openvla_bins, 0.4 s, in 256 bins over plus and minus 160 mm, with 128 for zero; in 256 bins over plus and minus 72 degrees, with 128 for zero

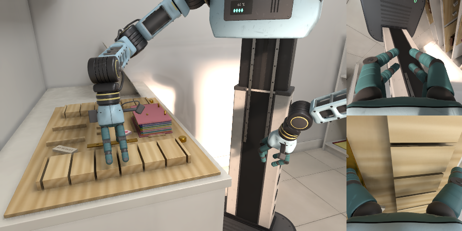R -156 102 649, 8 98 17, 30 14 -94, 112, tips 19 -94 113, 19 92 114, -19 95 113, -19 -95 112. L 345 149 863, -11 68 73, -91 -37 20, 19, tips 19 18 131, 19 -18 131, -19 -18 131, -19 18 131. Base. Camera 1140, -2 -94 -34

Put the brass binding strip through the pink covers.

125 115 132 128 94 118 255 128 128 128 128 128 128 128 128 128 128 128 129 128 128 128 128 128 128 45 128 128 128 128 128 128 128 128 128 128 128 128 128 128 128
